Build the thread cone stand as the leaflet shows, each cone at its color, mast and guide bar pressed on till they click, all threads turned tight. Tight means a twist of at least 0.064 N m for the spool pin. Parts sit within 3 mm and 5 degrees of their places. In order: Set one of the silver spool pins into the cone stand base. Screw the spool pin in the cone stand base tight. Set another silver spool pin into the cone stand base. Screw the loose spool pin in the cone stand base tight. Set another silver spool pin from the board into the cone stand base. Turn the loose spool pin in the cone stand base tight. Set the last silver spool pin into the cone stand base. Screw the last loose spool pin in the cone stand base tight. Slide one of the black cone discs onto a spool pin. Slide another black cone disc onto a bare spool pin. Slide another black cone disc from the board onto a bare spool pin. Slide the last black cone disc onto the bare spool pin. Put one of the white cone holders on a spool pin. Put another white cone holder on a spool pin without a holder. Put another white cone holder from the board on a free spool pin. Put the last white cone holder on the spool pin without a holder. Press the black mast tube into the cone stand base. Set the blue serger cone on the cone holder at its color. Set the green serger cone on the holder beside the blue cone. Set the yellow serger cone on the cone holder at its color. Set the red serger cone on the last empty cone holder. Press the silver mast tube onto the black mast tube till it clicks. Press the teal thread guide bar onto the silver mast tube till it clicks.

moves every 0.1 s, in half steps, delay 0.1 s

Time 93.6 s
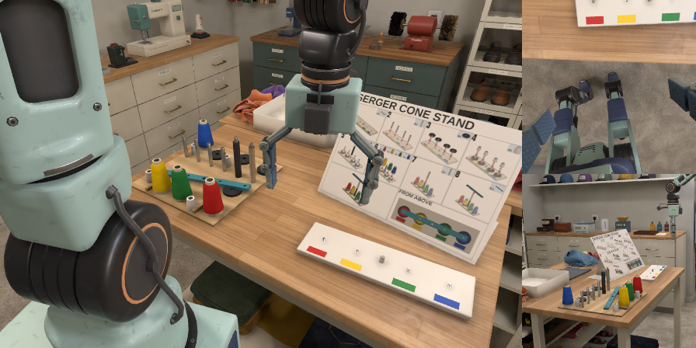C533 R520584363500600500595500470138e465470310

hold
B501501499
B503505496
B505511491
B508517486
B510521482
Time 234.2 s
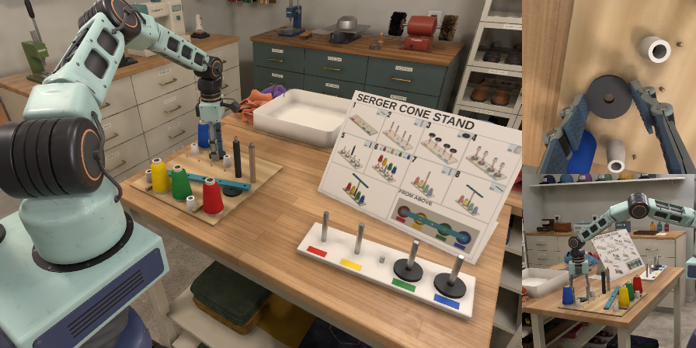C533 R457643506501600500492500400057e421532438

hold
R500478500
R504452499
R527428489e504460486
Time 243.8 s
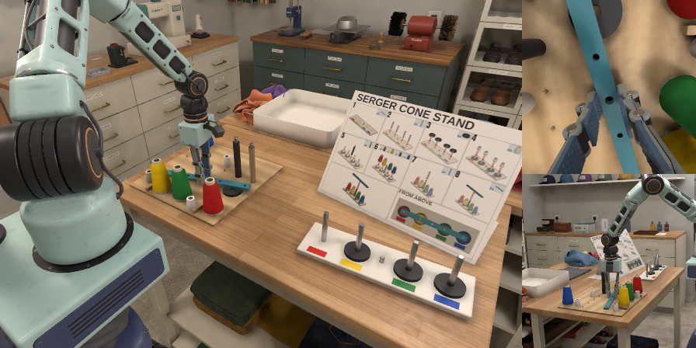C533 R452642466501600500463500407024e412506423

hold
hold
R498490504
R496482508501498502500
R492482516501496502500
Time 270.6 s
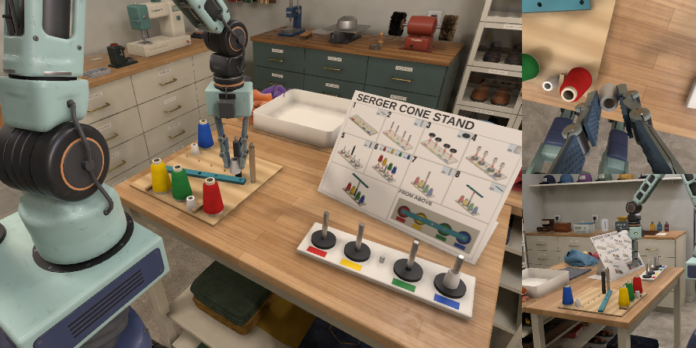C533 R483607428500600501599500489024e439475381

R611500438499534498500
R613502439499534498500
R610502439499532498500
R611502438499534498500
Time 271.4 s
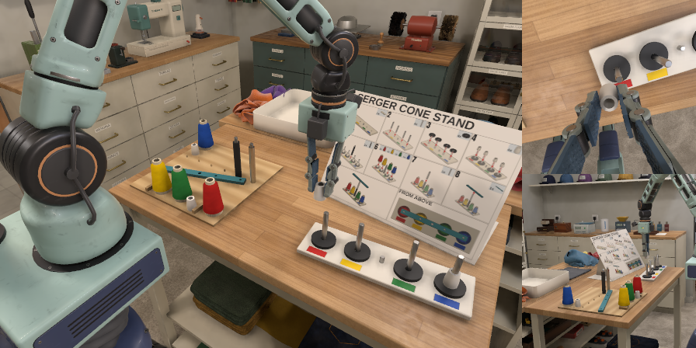C533 R531607400500600499581500442024e461483385

R611502438499532498500e567544508
R614502438499534498500e571550505
R613502439500534497500e573554496
R607508439500532497500
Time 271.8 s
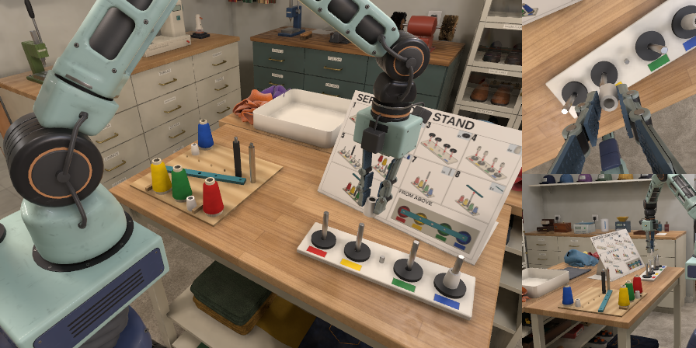C533 R556608386499600499564500423024e477493385

R593518447500528497500
R564528465500520497500
R535534483499510498500
R513522494
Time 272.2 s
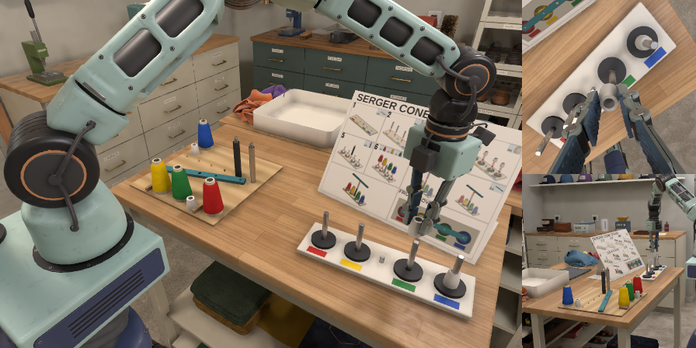C533 R572612376499600500549500413024e492506382

hold
R498500501502500499500
hold
R500500500
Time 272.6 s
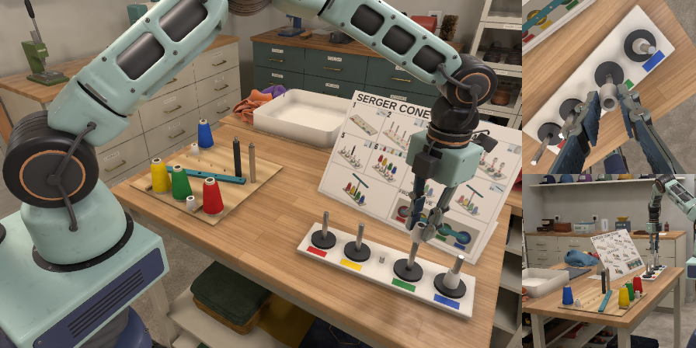C533 R573614376500600500549500413024e493508382

hold
R500504500
R500508500
R500510500
R500510500
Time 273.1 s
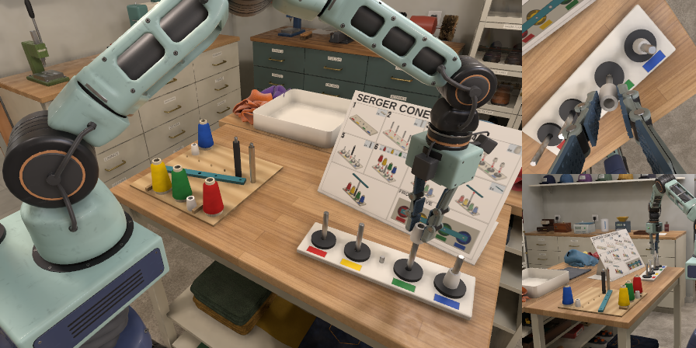C533 R573615376500600500549500413024e494508382

R500510500
R500510500
hold
hold
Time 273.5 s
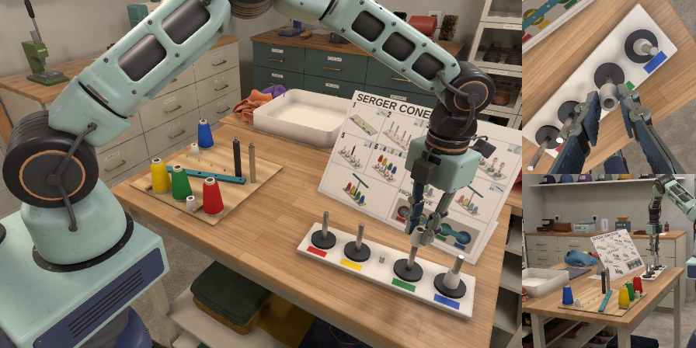C533 R573617376500600500549500413024e494509382

hold
R500520500
R500542500
R500560500
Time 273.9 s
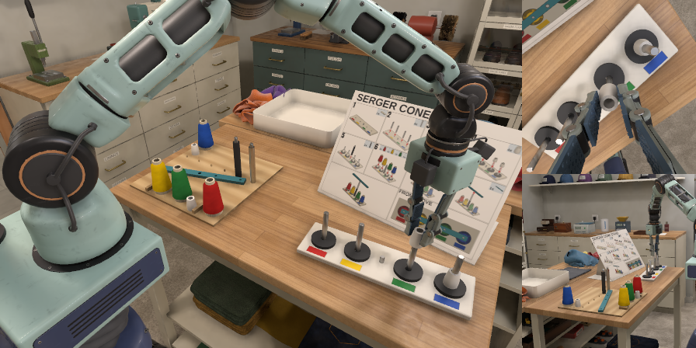C533 R573619376500600500549500413024e495510382

R500562500
R499560498
R500546500499500498511
R500528500
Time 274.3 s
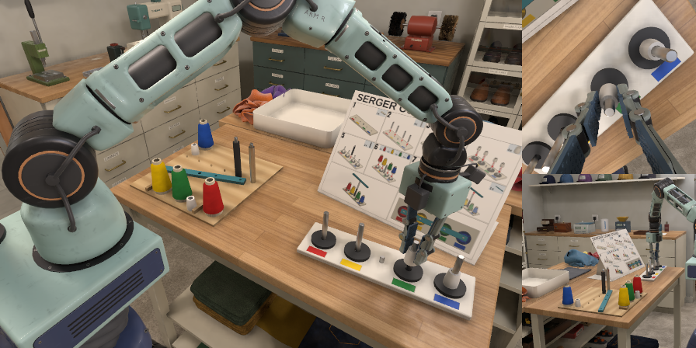C533 R573632376500600500549500413024e499516382

R500512500500500500500
hold
hold
hold
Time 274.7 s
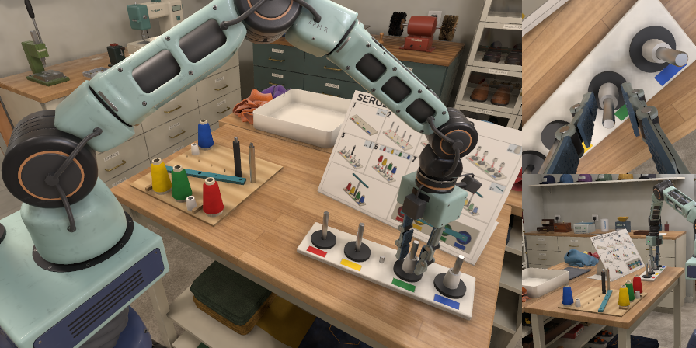C533 R573636375500600499549499413036e500518383

R500476500
R500450500
R500418500
R494400502e467454500
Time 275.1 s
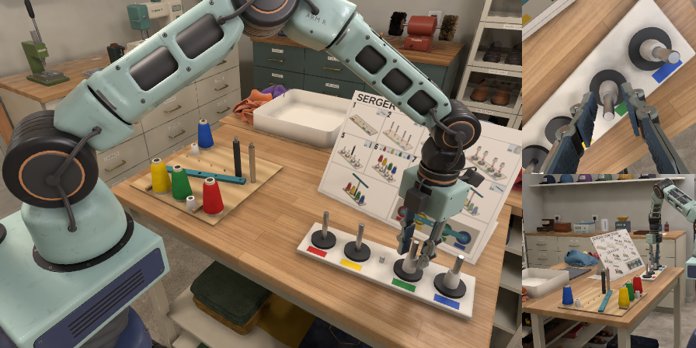C533 R573630376500600500549500413035e498515382

R474400513e452442507
R447416524500498500500e439434510
R419444536
R399468547498496501500
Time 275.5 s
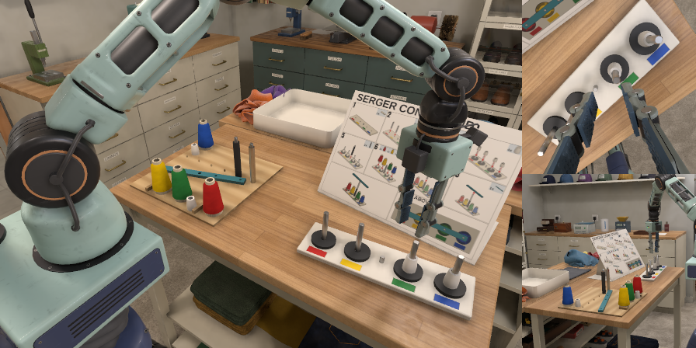C533 R570612377501600500549499413035e488502383

R389488557500496503500
R391500558500496503500
R392508560500496503500
R392510563498496501500
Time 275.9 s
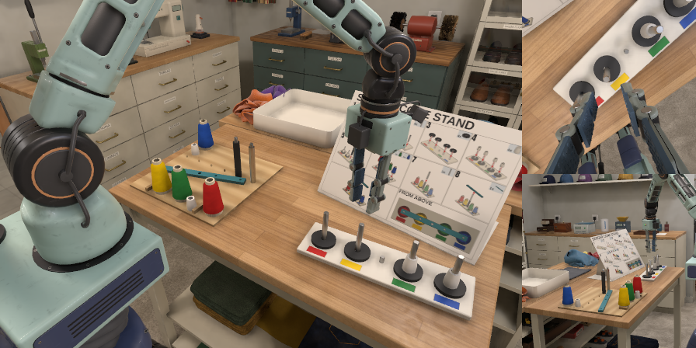C533 R545606390501600500552499414035e470489386

R394510566500496500500
R396512569501496502500
R399512572500496503500e444486513
R401512575500494503500e447490517
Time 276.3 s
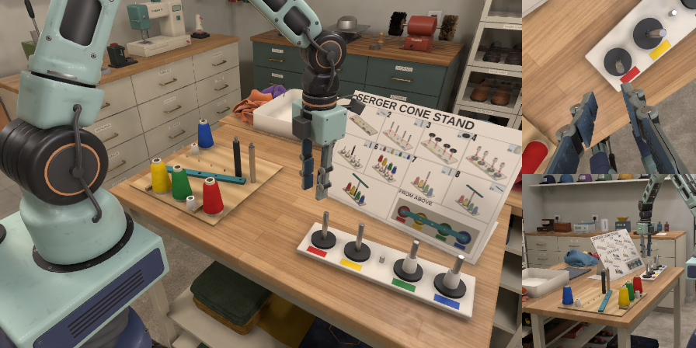C533 R522609404501600500554499416035e456482387

R403512577
R404512578501496502500
R408512583501496502500
R410512586501496502500
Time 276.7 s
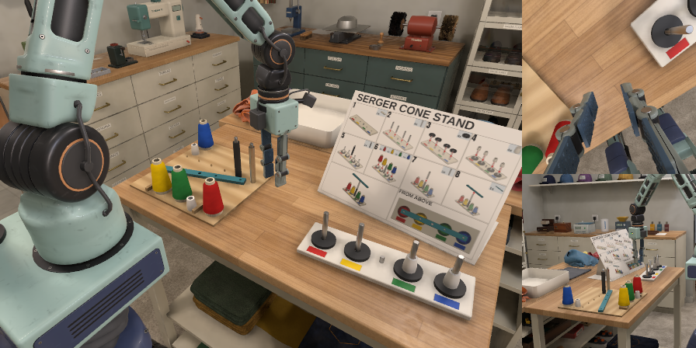C533 R501611421501600500557499418035e445481391

R411512588500496500500
R415512590500496500500
R416512594501494502500
R419512594e462522543
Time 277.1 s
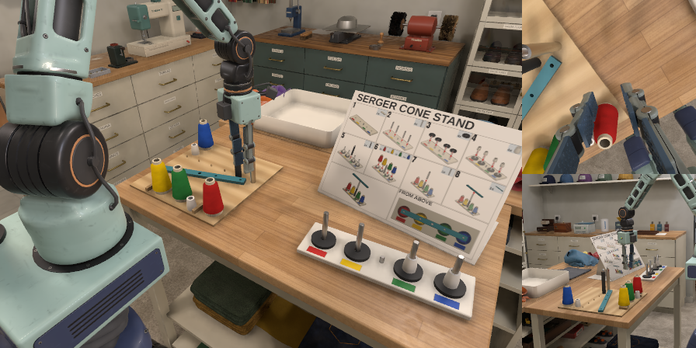C533 R485613438501600499559499419035e436482397

R422512595501496502500
R424512598
R428512603501496502500
R431512603503494500500
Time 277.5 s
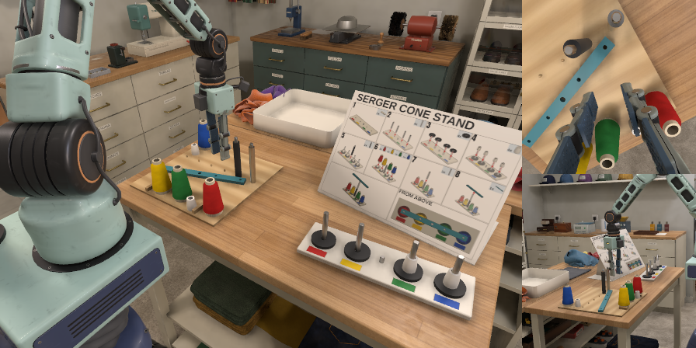C533 R466616462501600499562499421035e428488407

R432512605
R436510606501496502500
R439512610501496502500
R443514609503496500500
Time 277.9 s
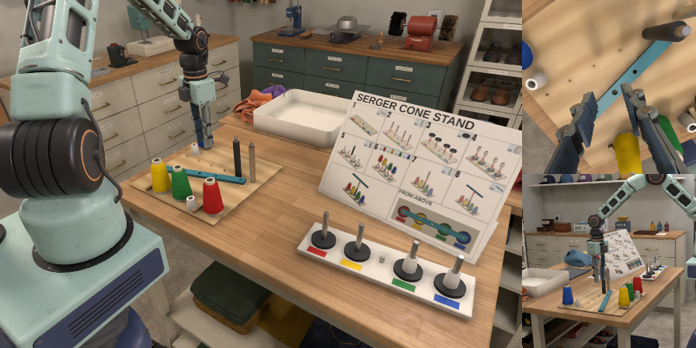C533 R451619485500600499564499423035e423499418

R447520603503496500500
R455526592503496500500
R472534565
R488534533
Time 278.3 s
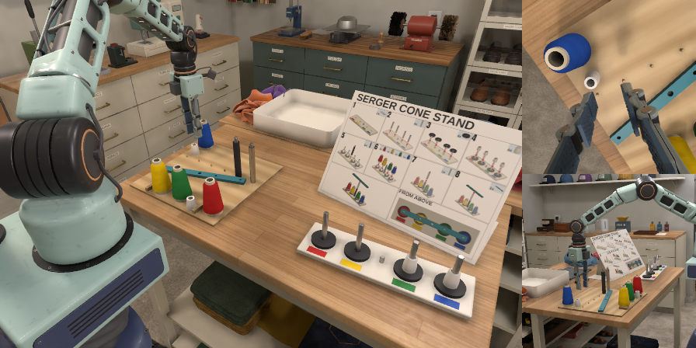C533 R441622505500600499566499425035e420515430

R497522512
hold
hold
R502498499500500500500
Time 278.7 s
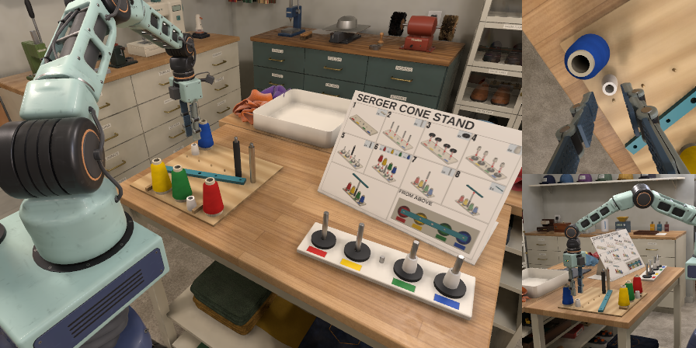C533 R438628511500600500567500426035e420521433

hold
hold
R503524500
R503546500e494528512
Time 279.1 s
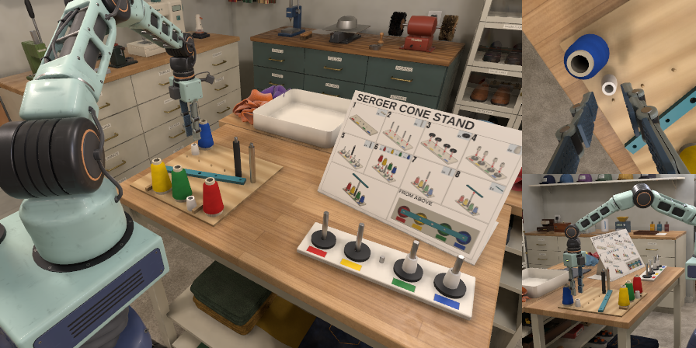C533 R438628511500600500567500426035e420521433

R501558502
R498550501500500500479
R502532499
R500514500
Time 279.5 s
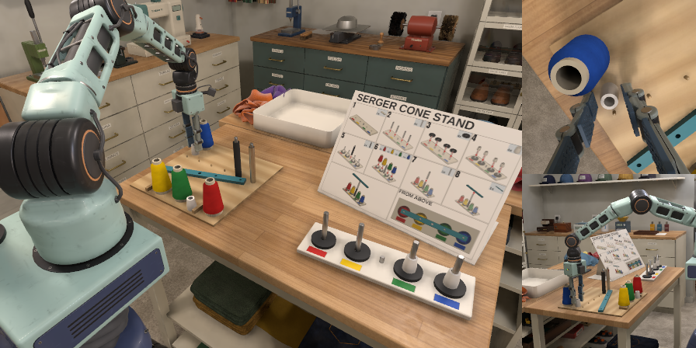C533 R438639511500600500567499426034e419527436

hold
hold
hold
hold
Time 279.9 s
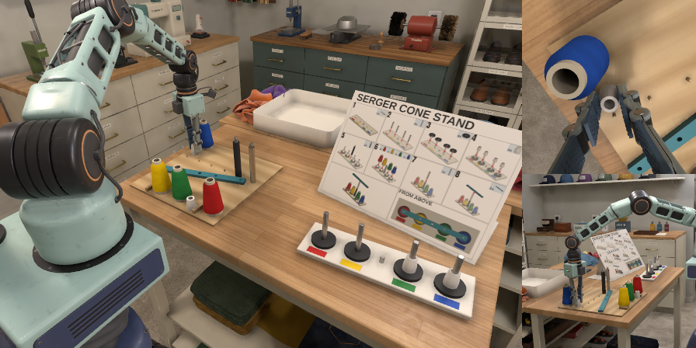C533 R438640511500600500567500426024e419528436

R500480497
R501456492
R512432467
R527426441
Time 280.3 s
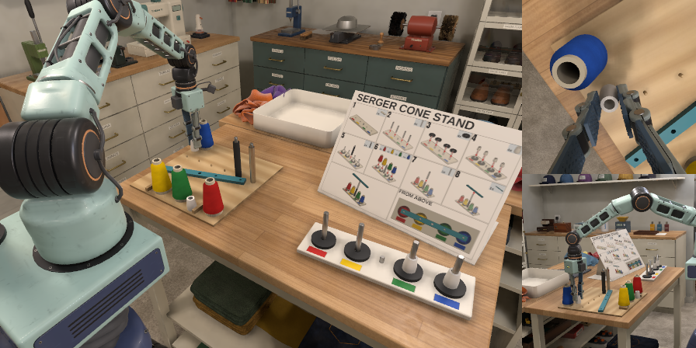C533 R438636511500600500567500426024e419525435

R538436416500502500500
R546454400497504500500
R553470392497504500500
R558478393497504500500
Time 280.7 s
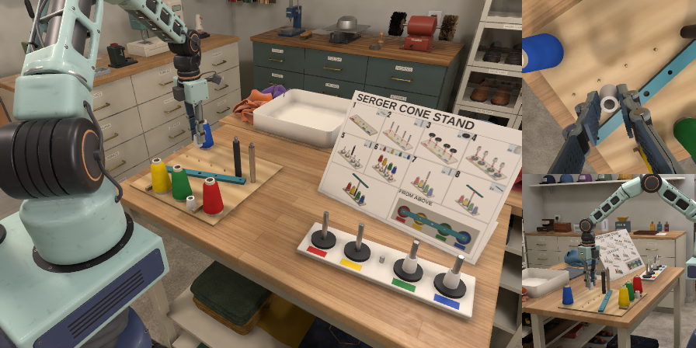C533 R447622491500600501565500424024e420505423

R563484392
R564488394497504500500
R567490398
R570490399497504500500e528464455
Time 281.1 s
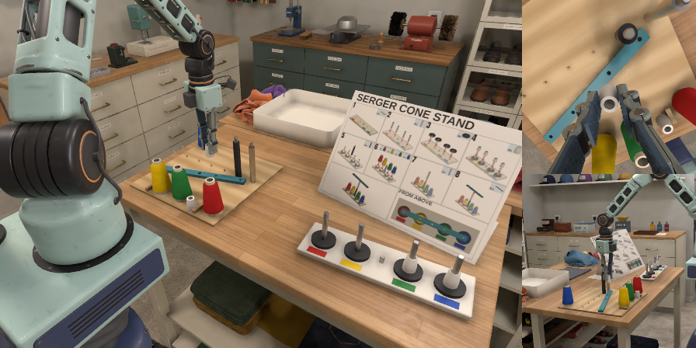C533 R458618471500600501564500423024e426492411

R574490401498504501500e529468456
R575490405500504500500
R581490408
R583488409497504500500
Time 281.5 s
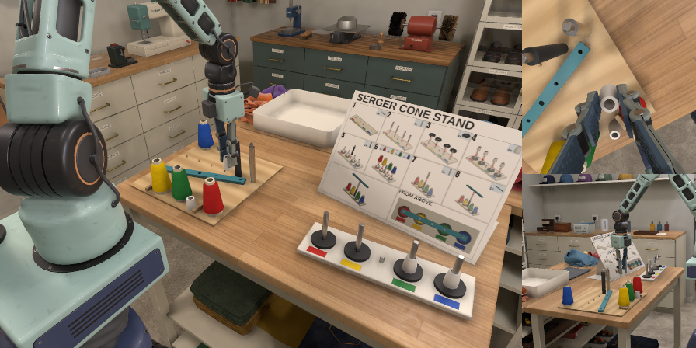C533 R476616446500600501561501421024e433484401

R586488412497504500500
R588490415499504498500
R591490418499504498500
R592490420
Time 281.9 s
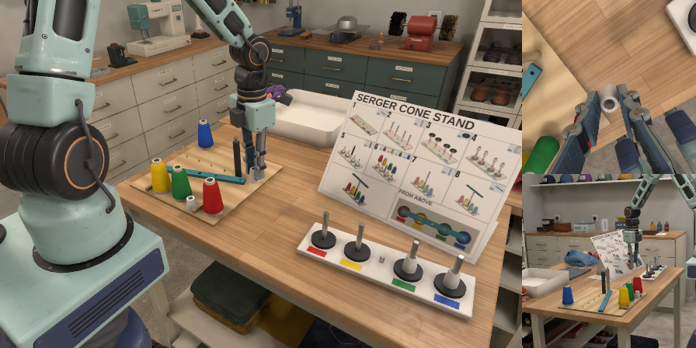C533 R495614427500600501559500419024e442481393

R597490423499504498500
R600490426499504498500
R599490429500504500500e550516499
R605490433e554520501
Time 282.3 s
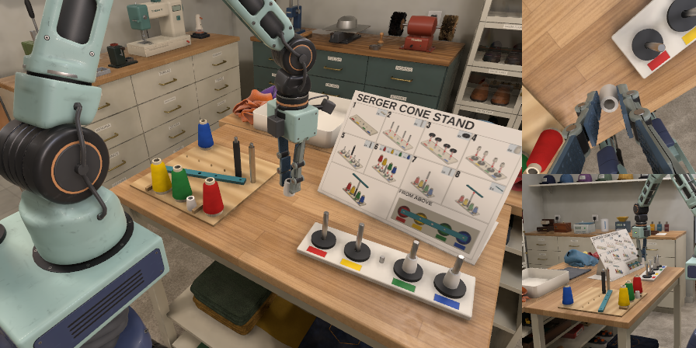C533 R515611410500600500557500418024e452482389

R606490437499504498500e559524497
R605492440499504498500e562528494
R601500443499504498500
R592508452
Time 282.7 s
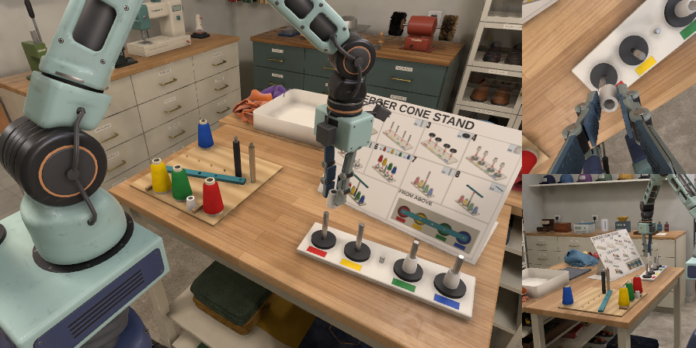C533 R535609398500600500555500417024e465487388

R565522469
R535528483
R511520494500502497500
hold
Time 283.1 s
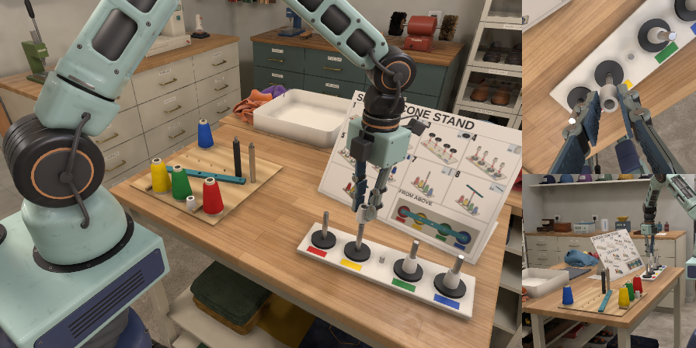C533 R550614390500600499554500416024e477494388

hold
R500500500
hold
R500504500
R500508500
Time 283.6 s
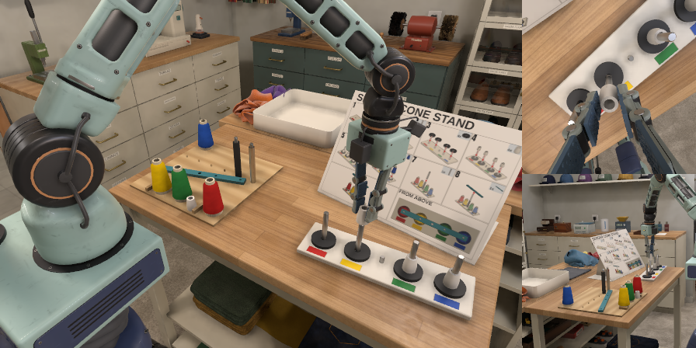C533 R550614390501600500553499416024e477495388

R500512500
R500512500
R498510501
R500508500
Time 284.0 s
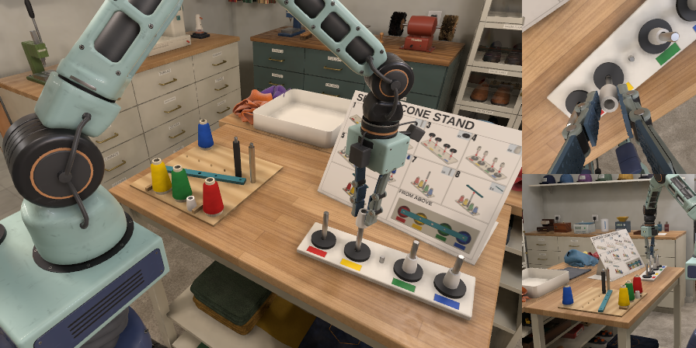C533 R550617390500600500553499416024e478496388

R500506500
hold
hold
hold
R500520500
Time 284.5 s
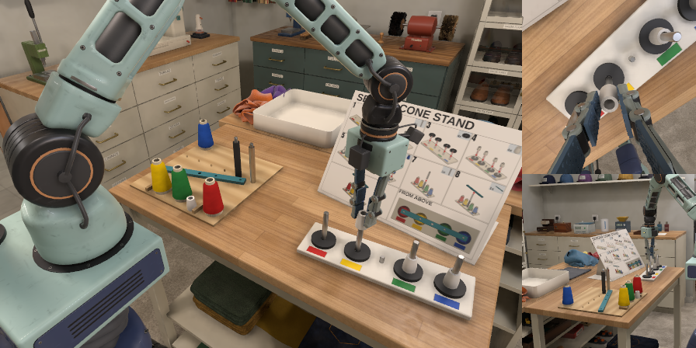C533 R550618390501600500553499416024e478496388

R500540500
R500558500
R501562502
R500558500
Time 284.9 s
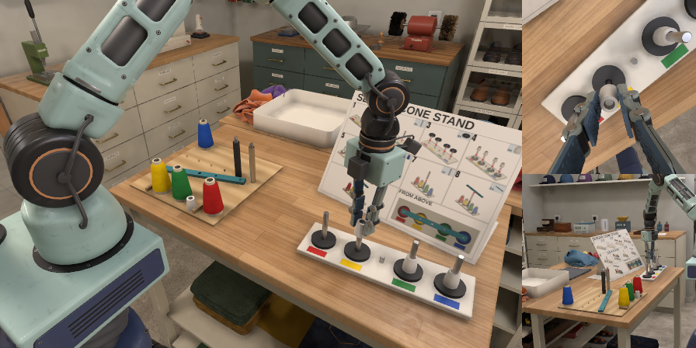C533 R550625390500600500554499416024e482499389

R500546500500500500511
R500528500
R500512500
hold
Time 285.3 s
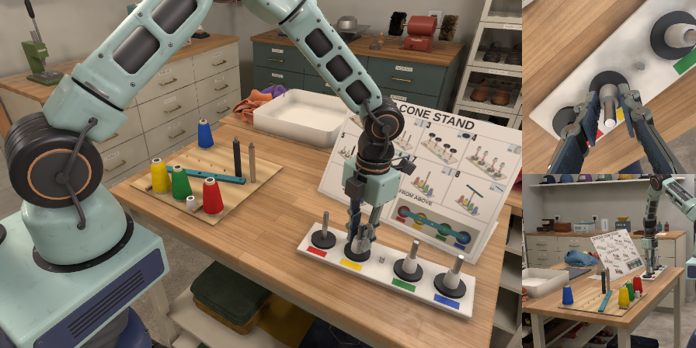C533 R550635390500600499554500416027e486505391

hold
hold
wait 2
R500478500
R500452500
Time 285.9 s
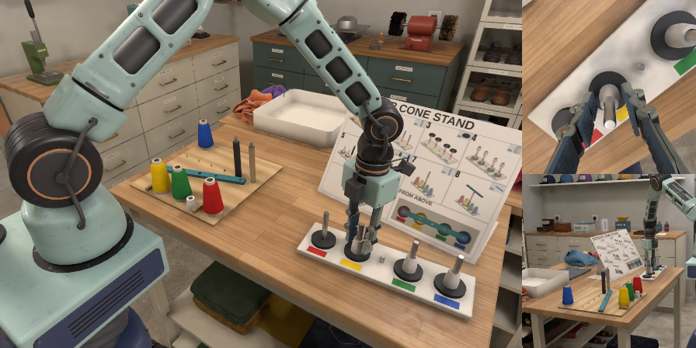C533 R550636390500600499554499416035e486505391

R502422499
R497406502e458456492
R482400509500504500500e445450495
R458412518500508500500
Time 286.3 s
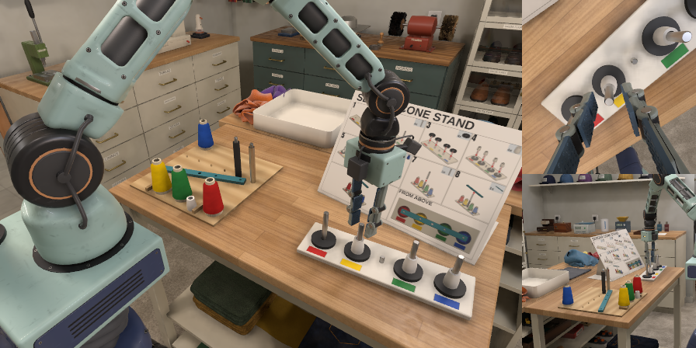C533 R550621390501600500554499416035e479497389

R430436530500512500500
R405458542500518503500
R394478546500520503500
R392490547498520501500
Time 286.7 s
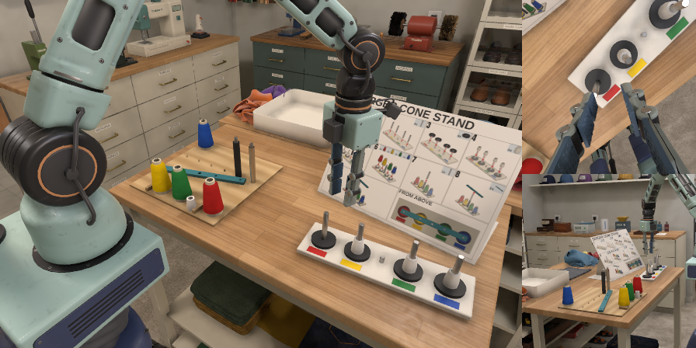C533 R539607395501600500547500412035e463486387

R391498546498520501500
R389502547500522503500
R391506546501522502500
R390506548501520502500
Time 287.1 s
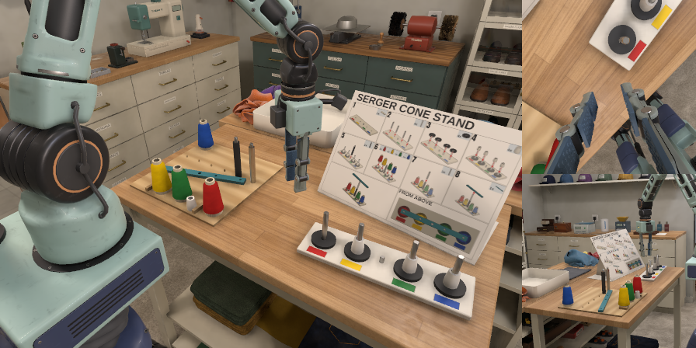C533 R512605407501600500531499405035e447479385

R390504548498520501500
R390504548498520501500e447490488
R392506547501520502500e453492489
R389506547501522502500
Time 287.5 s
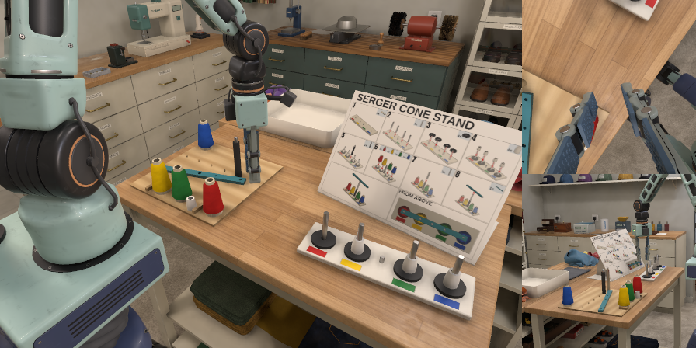C533 R489606417501600499517499401035e435475382

R392510547501522502500
R392518547501520502500
R395532545501520502500
R403544541500520503500
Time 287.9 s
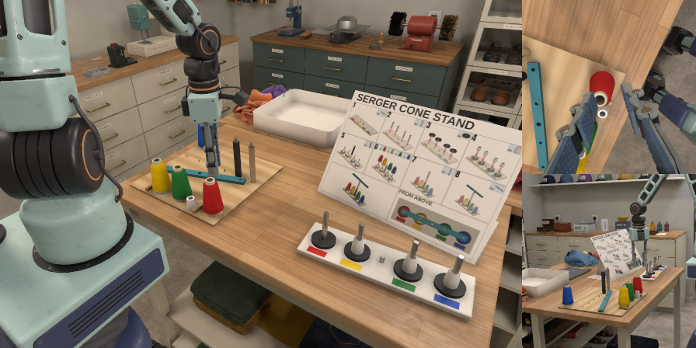C533 R465608428501600500501500400035e427474381

R428562531501514502500
R455576520501508502500
R479568509501504502500
R497548502
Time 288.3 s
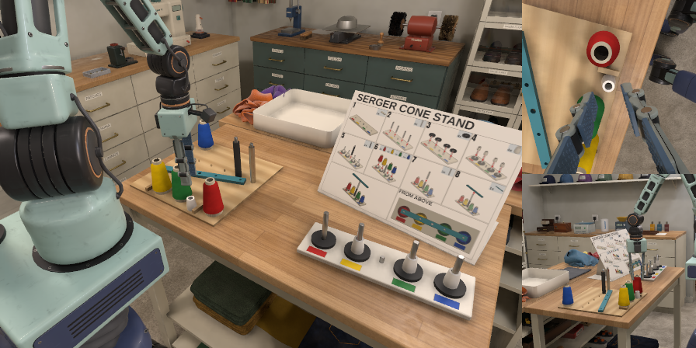C533 R449621435501600499490499400035e420480393

R502524499
hold
R500500500
hold
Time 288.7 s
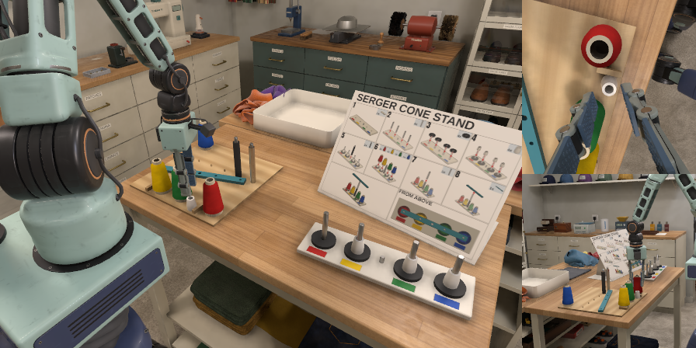C533 R448628435501600500490500401035e421483398

R502504499
R500522500
R500544500
R500552500
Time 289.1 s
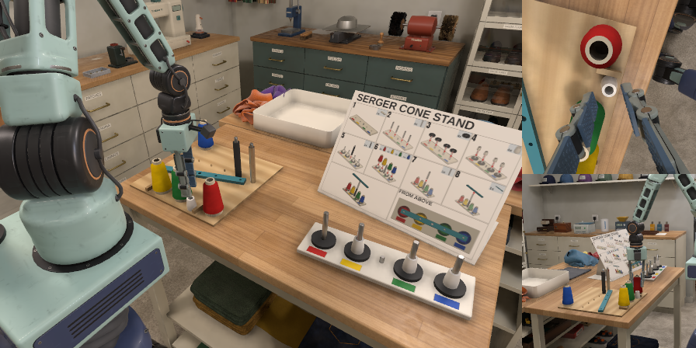C533 R448630435501600500490500401035e422483400

R500548500500500500479
R500532500
R500514500
hold
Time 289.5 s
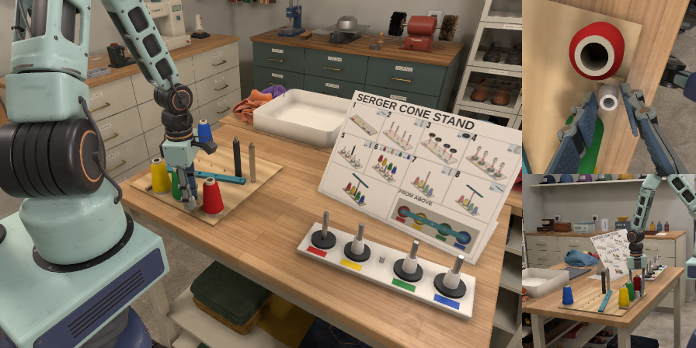C533 R448639435501600500490500401033e426489408

R500500500
hold
hold
hold
